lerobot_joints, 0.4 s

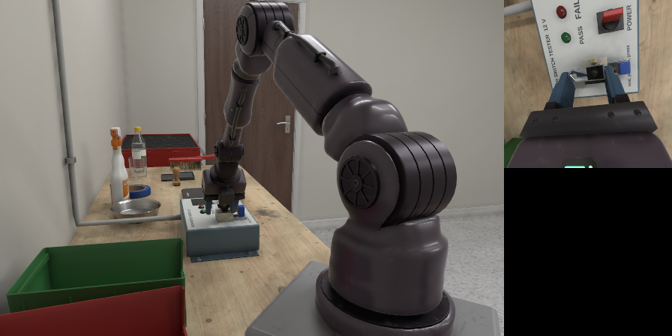R joints -58 52 -7 88 8 7 2, 347 446 115, 37 40 -84, 72 -69 -1, 50. Camera -347 -53 393, 84 50 -21, 51 -86 1
{"j1.pos": -58.3, "j2.pos": 51.9, "j3.pos": -7.2, "j4.pos": 88.3, "j5.pos": 7.7, "j6.pos": 7.4, "j7.pos": 2.3, "grip.pos": 54}

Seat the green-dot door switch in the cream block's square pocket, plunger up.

{"j1.pos": -58.3, "j2.pos": 52.0, "j3.pos": -7.2, "j4.pos": 88.3, "j5.pos": 7.7, "j6.pos": 7.4, "j7.pos": 2.3, "grip.pos": 68}
